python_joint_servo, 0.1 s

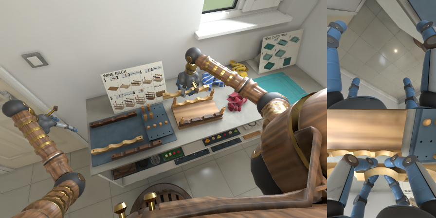R joints 61 57 -87 97 58 -96 -10, 668 -358 185, 0 1 -100, 73 68 0, 31, tips 0 -26 177, 24 -1 177, -1 25 177, -25 1 178. L joints 17 22 8 91 -3 -113 64, 638 479 125, 0 0 -100, 0 -100 0, 195, tips 0 110 179, 110 0 179, 0 -110 179, -110 0 179. Torso joints 549. Base. Head -18 56. Camera 105 -23 941, 53 -17 -83, -30 -95 0
right.servo_j([1.073, 0.998, -1.516, 1.693, 1.007, -1.676, -0.182])
right.gripper.move(0.031)
right.move_thumb(0.000, -0.026, 0.177)
right.move_index(0.024, -0.001, 0.177)
right.move_middle(-0.001, 0.025, 0.177)
right.move_ring(-0.025, 0.001, 0.178)
left.servo_j([0.302, 0.387, 0.141, 1.586, -0.056, -1.967, 1.116])
left.gripper.move(0.195)
left.move_thumb(0.000, 0.110, 0.179)
left.move_index(0.110, 0.000, 0.179)
left.move_middle(0.000, -0.110, 0.179)
left.move_ring(-0.110, 0.000, 0.179)
torso.move(0.549)
base.move(0.000, 0.000, 0.000)
head.move(-0.307, 0.979)

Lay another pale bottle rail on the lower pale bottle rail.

right.servo_j([1.109, 1.025, -1.506, 1.637, 1.020, -1.655, -0.263])
right.gripper.move(0.016)
right.move_thumb(0.000, -0.019, 0.174)
right.move_index(0.014, 0.006, 0.172)
right.move_middle(0.006, 0.016, 0.173)
right.move_ring(-0.015, -0.008, 0.172)
